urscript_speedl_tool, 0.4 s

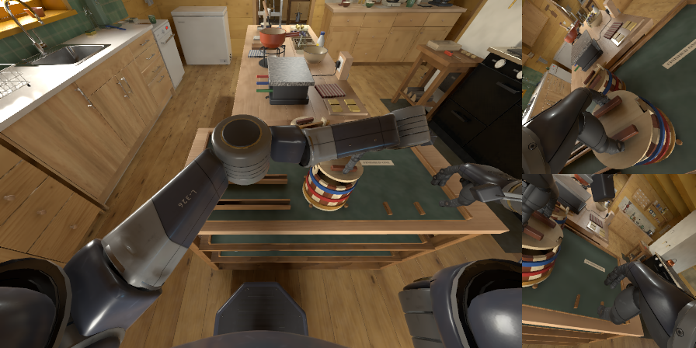R 466 381 241, 5 98 20, 23 -21 95, 41, tips 15 18 125, 24 75 125, 7 75 125, -10 40 66, -22 39 59. L 259 409 385, -10 99 2, 0 2 -100, 79, tips 15 -2 125, 24 -96 127, 6 -95 125, -10 -43 55, -22 -42 50. Base. Head 0 52. Camera 617, 0 78 62, 100 0 0

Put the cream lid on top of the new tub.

speedl(in_tool([0.001, 0.000, 0.000, 0.00, 0.00, 0.00]), a=5) # right
rq_move(146) # right
set_thumb([0.000, 0.000, 0.000]) # right
set_index([0.000, 0.000, 0.000]) # right
set_middle([0.000, 0.000, 0.000]) # right
set_ring([0.000, 0.000, 0.000]) # right
set_little([0.000, 0.000, 0.000]) # right
speedl(in_tool([0.002, -0.001, 0.025, -0.01, 0.13, 0.00]), a=5) # left
rq_move(86) # left
set_thumb([0.000, 0.000, 0.000]) # left
set_index([0.000, 0.000, 0.000]) # left
set_middle([0.000, 0.000, 0.000]) # left
set_ring([0.000, 0.000, 0.000]) # left
set_little([0.000, 0.000, 0.000]) # left
set_base([0.000, 0.000, 0.000])
set_head([0.00, 0.00])
